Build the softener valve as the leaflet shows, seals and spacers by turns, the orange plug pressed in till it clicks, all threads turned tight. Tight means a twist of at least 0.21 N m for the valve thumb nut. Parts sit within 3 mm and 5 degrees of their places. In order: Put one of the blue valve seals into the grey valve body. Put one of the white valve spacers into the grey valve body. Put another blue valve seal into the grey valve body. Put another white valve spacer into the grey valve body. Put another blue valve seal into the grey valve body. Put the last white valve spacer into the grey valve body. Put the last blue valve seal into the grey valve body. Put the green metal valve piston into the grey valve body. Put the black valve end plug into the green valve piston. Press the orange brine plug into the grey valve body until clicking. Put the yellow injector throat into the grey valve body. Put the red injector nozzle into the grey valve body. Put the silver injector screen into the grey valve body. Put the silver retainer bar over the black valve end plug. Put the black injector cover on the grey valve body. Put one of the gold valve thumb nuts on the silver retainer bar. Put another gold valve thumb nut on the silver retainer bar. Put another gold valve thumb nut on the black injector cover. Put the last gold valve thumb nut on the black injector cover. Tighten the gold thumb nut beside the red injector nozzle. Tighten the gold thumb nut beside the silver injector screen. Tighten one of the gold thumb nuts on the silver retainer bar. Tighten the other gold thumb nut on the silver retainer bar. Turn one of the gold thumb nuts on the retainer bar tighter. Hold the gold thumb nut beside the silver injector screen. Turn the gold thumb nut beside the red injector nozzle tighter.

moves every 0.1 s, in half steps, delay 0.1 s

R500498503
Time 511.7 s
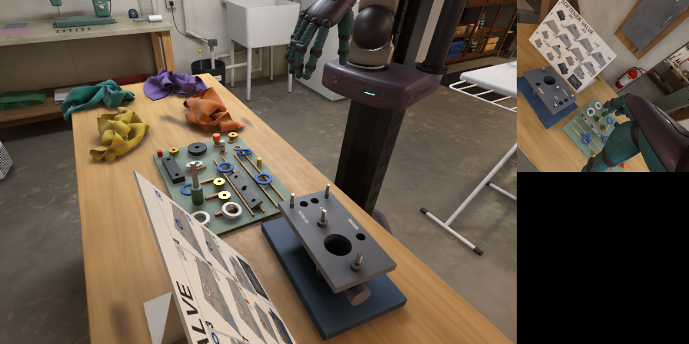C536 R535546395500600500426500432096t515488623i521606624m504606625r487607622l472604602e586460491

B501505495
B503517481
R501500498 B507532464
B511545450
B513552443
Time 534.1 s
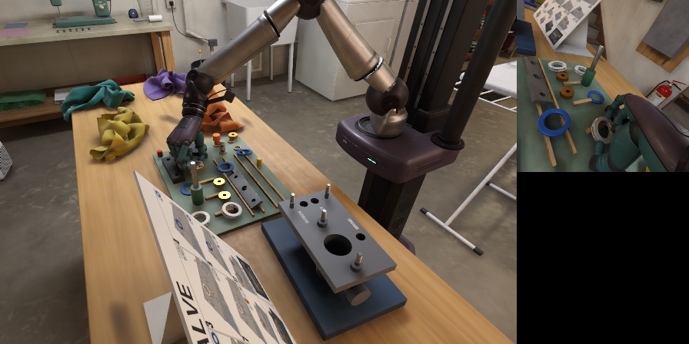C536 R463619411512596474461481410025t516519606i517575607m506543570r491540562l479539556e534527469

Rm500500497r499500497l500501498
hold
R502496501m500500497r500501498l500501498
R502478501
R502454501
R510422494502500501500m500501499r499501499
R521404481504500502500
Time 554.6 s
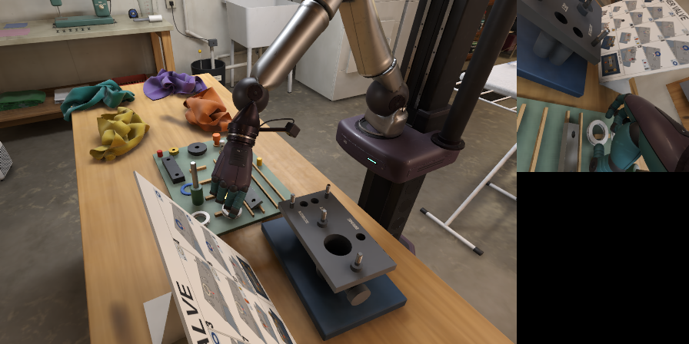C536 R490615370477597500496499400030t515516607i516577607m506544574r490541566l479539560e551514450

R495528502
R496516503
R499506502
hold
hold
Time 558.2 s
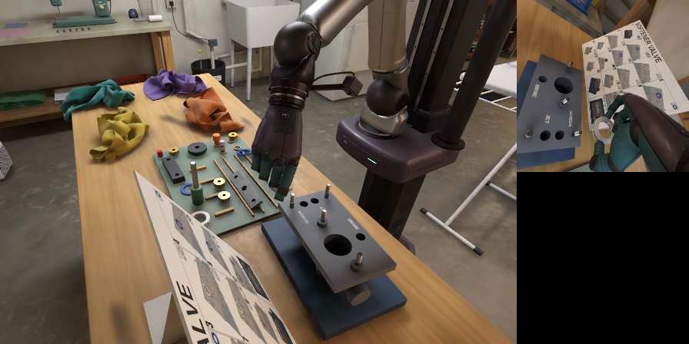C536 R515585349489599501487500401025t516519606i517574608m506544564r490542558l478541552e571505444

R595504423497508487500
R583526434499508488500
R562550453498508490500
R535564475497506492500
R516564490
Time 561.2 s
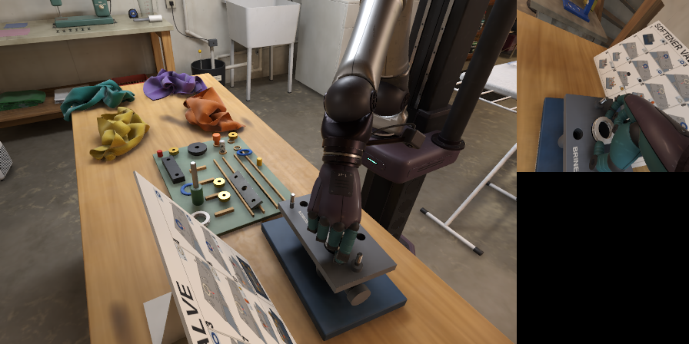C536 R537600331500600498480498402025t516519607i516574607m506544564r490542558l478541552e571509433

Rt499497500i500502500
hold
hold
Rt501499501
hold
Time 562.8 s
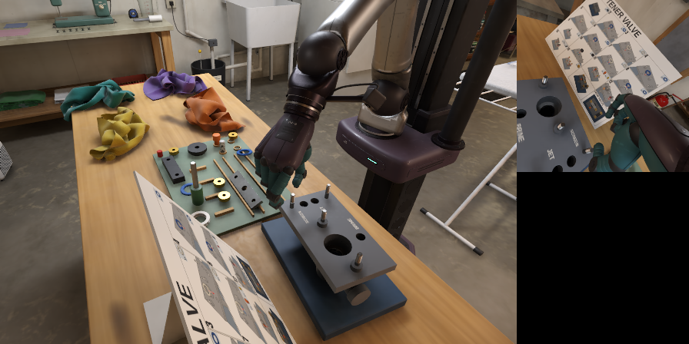C536 R517587347500600498447498415029t516517607i516577607m506544573r490539563l478540557e577504441

R398496583500550500500
R398496583502548501500r500501501
R398496583502548501500
R398496583502548501500
R398494583500548500500
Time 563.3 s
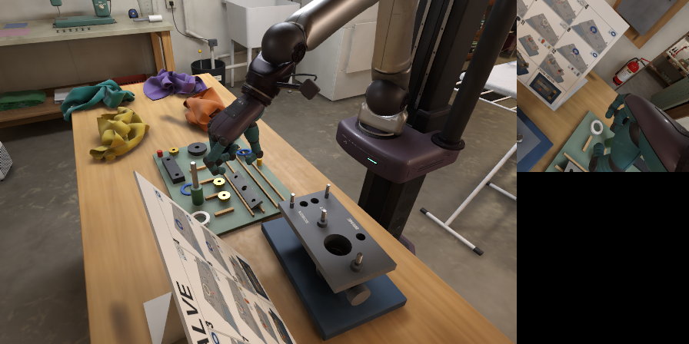C536 R493586365500600499420499441029t516517607i516577607m506544574r490540566l479539560e576505440

R398498583500548500500
R400512582500548500500
R408532575502550501500
R431566557502550501500
R459596533502546501500
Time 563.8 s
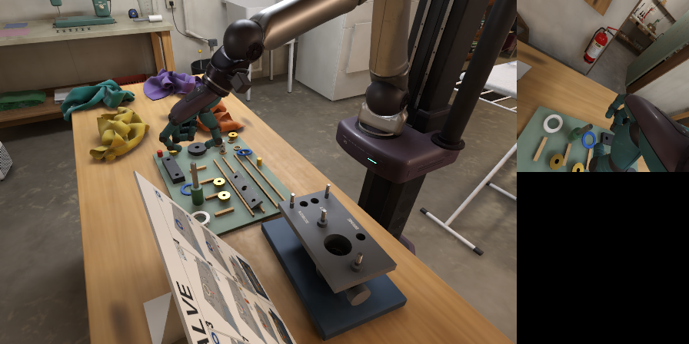C536 R468588385500600499402500478029t516517607i516577607m506544574r490540566l479539560e569509434

R483610516502534501500
R496606507500522500500
R501588503500512500500
R502568501
R502542501
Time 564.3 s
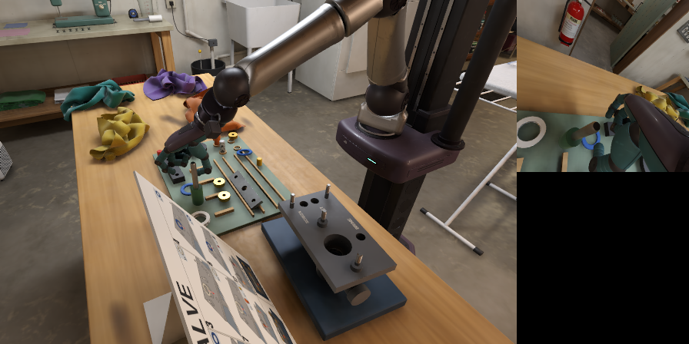C536 R463608389500600500400500502029t516517607i516577607m506544574r490540566l479539560e563517421

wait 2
R501498503
hold
R501500503
R503510504
R504522504
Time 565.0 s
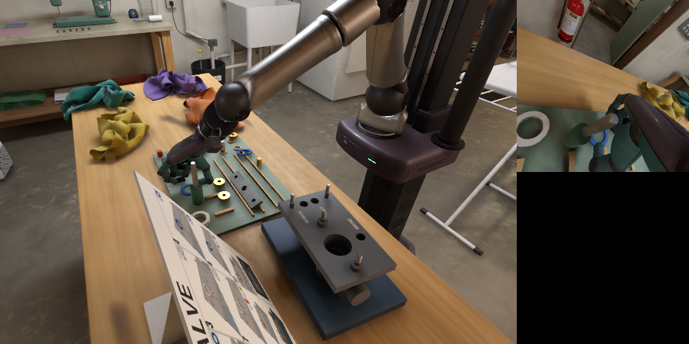C536 R463615389500600500400500504029t516517607i516577607m506544574r490540566l479539560e562519418

R503528504
R503524504
R501516503
hold
hold
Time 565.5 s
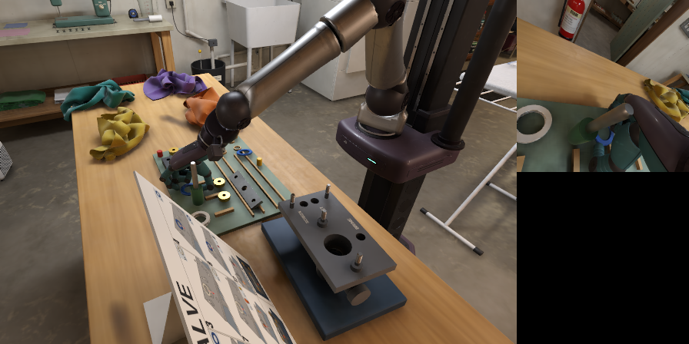C536 R463620389500600500400500504029t516517607i516577607m506544574r490540566l479539560e561521417

hold
Rt500505500i500495501
hold
Ri500495500
Rt500499500i500499500
Rt500501499i500497499m500500499r500500499l500500499
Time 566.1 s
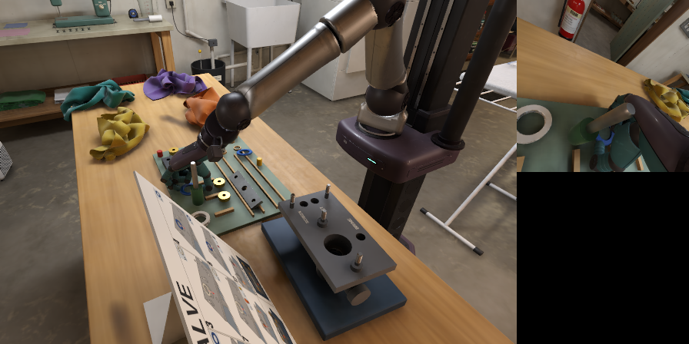C536 R463621389500600500400500504024t516520607i516574608m506544574r490540566l479539560e561521416

Rt500503499i500496499m500500497r500500497l500500497
Rl501500497
Rm500500497r500500497
Ri501496499m500500497r500500497l501501498
Rm500500497l500500498
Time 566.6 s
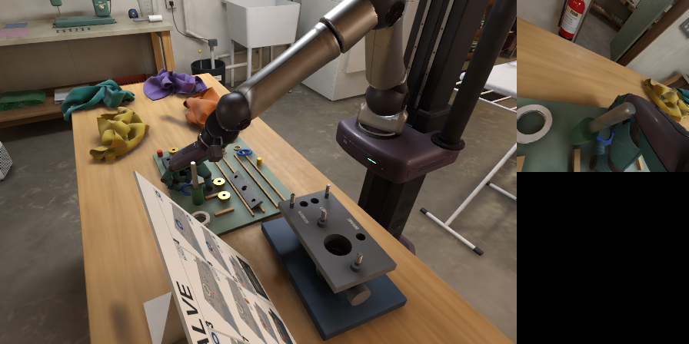C536 R463621389500600500400500504024t516520607i516574608m506544571r490540563l479539557e561521416

Rm500500497r500500497l500500498
Rm500500497l500500498
R502488501
R502468501m500501497r500501498l500501498
R501436503
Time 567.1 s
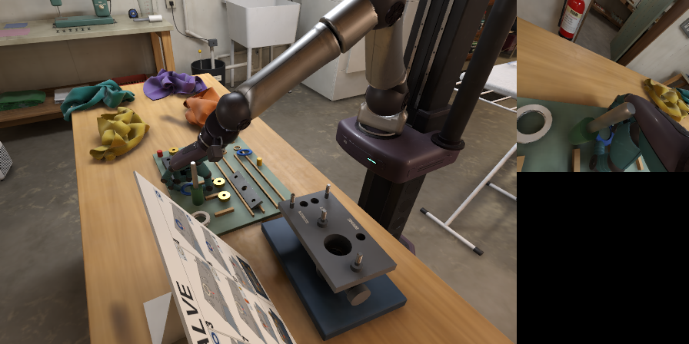C536 R463620389500600500400500504024t516520607i517574608m506544566r490540559l479540554e561521417

R501406503
R504386502500496500500r499502499
R509376496500488500500
R526386484498480499500
R550406463497474501500
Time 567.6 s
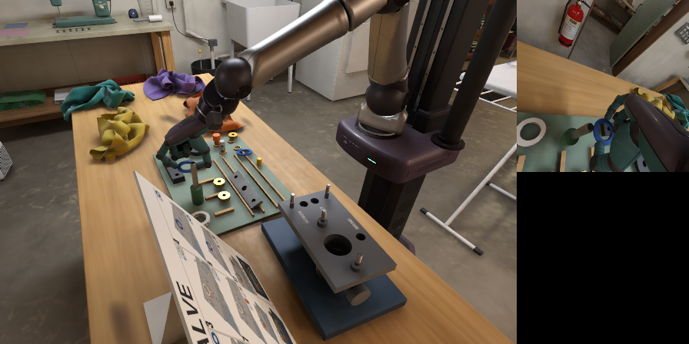C536 R464601389500600500400500501025t516520607i517574608m506545564r490542557l478541552e566514424

R575436444497472501500
R592462430498472499500
R598480426496472498500
R602490424496470498500
R602492424498470499500
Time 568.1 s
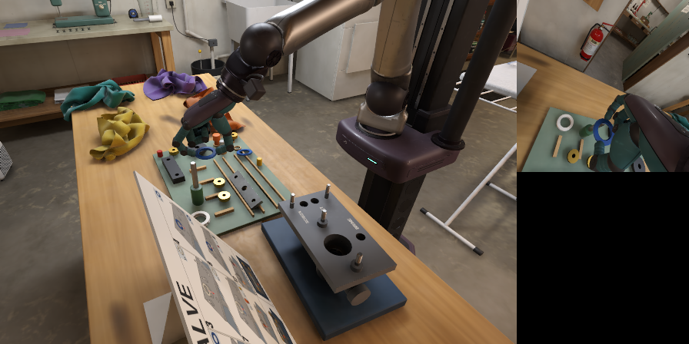C536 R480587376500600498402500480025t516520607i517574608m506545564r490543557l478541552e576507432

R603492425498470499500
R602490424496472498500
R602490424496470498500
R602490424496470498500
R604492423498470499500
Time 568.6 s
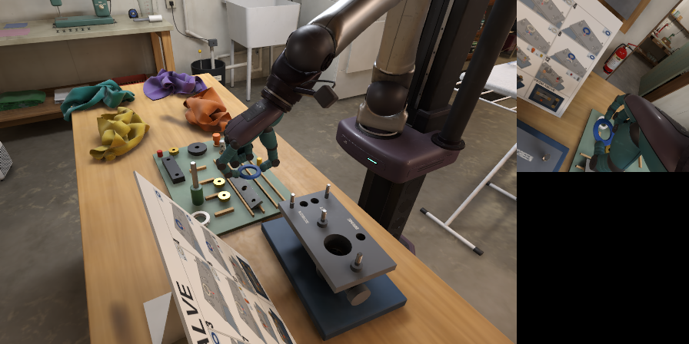C536 R500585360501600497408500461025t516520607i517574608m506545564r490543557l478541552e583505435

R602492424497472501500
R602492424496472500500
R601496425496472498500
R598504426496470498500
R586526436496470498500
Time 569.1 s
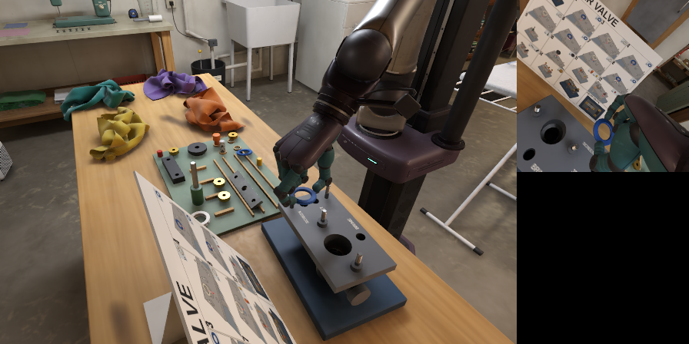C536 R525584341502600495420499439025t516520607i517574608m506545564r490543557l478541552e587504435

R561552455496472498500
R537566476498480499500
R516564490
R505546498
Rt501504499i500496499
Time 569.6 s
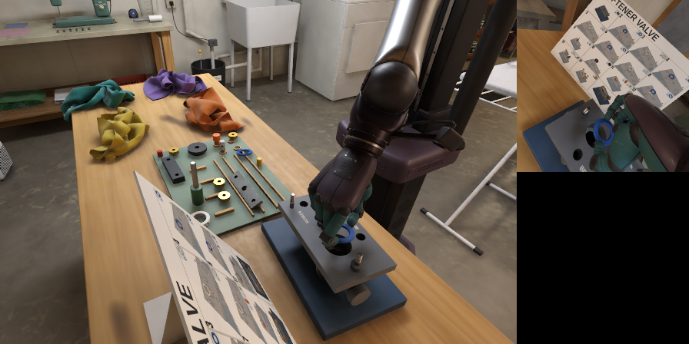C536 R538594331504600495433499426025t516520607i517574608m506545564r490543557l478541552e586506429

hold
R500500504
hold
R501498503
R501500503503498504500
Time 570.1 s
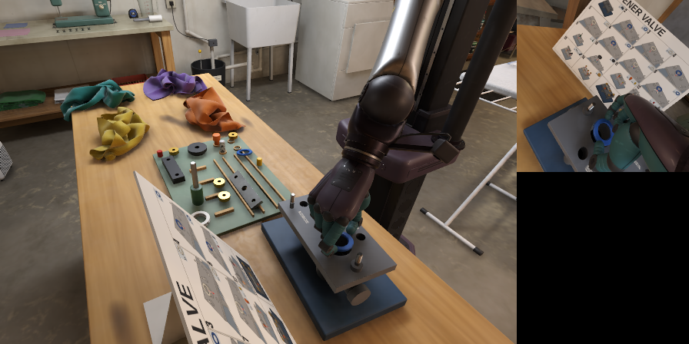C536 R538598331504600494433499426025t517520607i516574608m506545564r490543557l478541552e586507428

R501506503508498506500
R501510503510500507500
R501510503509500505500
R501506503504500502500
hold
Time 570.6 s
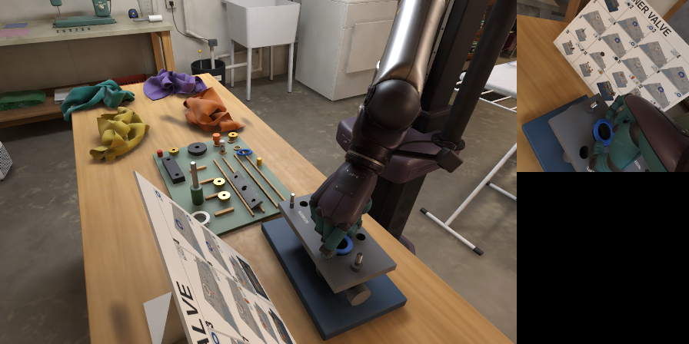C536 R538600331501600500433500425025t517520607i516574608m506545564r490543557l478541552e587508426

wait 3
R499496502
hold
hold
R501500503
hold
